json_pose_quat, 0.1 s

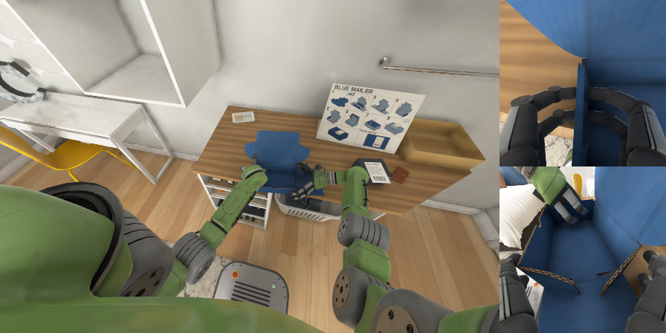R 568 -115 31, 0 91 -41, 100 -2 -3, 126, tips 19 -92 135, 18 92 135, -18 92 135, -18 -92 135. L 570 91 23, 60 18 -78, 16 -98 -10, 9, tips 19 12 128, 18 -13 128, -18 -11 129, -18 13 128. Base. Camera 104 -33 729, 57 17 -80, 24 -97 -3
{"right": {"position": [0.568, -0.115, 0.031], "rotation": [0.388, -0.606, -0.583, -0.377], "gripper": 0.126, "thumb": [0.019, -0.092, 0.135], "index": [0.018, 0.092, 0.135], "middle": [-0.018, 0.092, 0.135], "ring": [-0.018, -0.092, 0.135]}, "left": {"position": [0.570, 0.091, 0.023], "rotation": [0.074, -0.942, -0.058, -0.323], "gripper": 0.009, "thumb": [0.019, 0.012, 0.128], "index": [0.018, -0.013, 0.128], "middle": [-0.018, -0.011, 0.129], "ring": [-0.018, 0.013, 0.128]}, "base": [0.000, 0.000, 0.000]}

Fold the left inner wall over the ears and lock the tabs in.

{"right": {"position": [0.568, -0.115, 0.030], "thumb": [0.019, -0.092, 0.134], "index": [0.018, 0.091, 0.135]}, "left": {"position": [0.571, 0.092, 0.026], "rotation": [0.067, -0.939, -0.060, -0.331], "gripper": 0.010, "thumb": [0.019, 0.013, 0.128], "middle": [-0.018, -0.011, 0.128]}}
